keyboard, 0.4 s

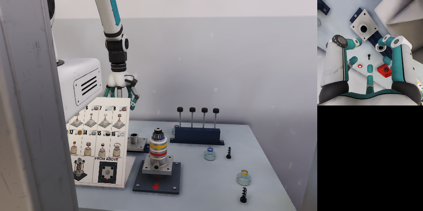R -157 333 928, 0 100 0, -98 0 21, 74, tips 0 -45 146, 43 -14 146, 27 36 146, -27 36 146, -43 -14 147. Base. Camera 520, 0 34 94, 100 1 0

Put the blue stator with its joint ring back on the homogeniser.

> a63 f63 q14
